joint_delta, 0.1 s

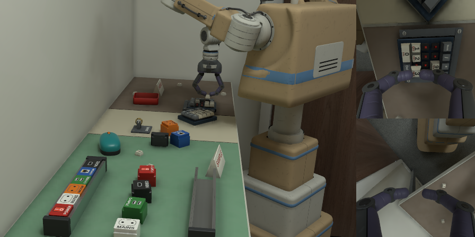R joints 134 40 -104 125 -84 34 82, 312 -264 1053, 0 0 -100, 0 100 0, 20, tips 0 -19 130, 0 18 130. L joints 110 3 -110 110 -66 11 56, 314 77 901, 0 0 -100, 77 64 0, 9, tips 0 14 130, 0 -12 131. Torso joints 481. Base. Camera -742 1333 1355, 66 -68 -32, -71 -70 4

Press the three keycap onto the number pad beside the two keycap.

R500500500500500500500501t500500500i500500500 L500501500501500499500491t500494497i500508496 B500500500
